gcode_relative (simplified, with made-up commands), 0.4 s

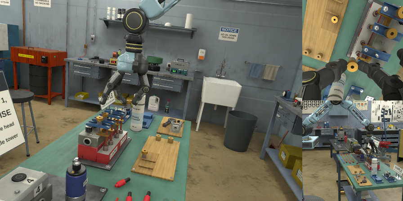R 763 -29 191, -1 0 -100, 86 51 -1, 17, tips 0 -22 175, 30 95 177, 0 19 178, -30 94 176. Camera 392 674 415, 36 -89 -27, -91 -40 12

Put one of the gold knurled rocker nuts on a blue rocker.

G91 G1 X47.4 Y-4.0 Z3.8 A-0.2 B0.2 C16.8 S2.1
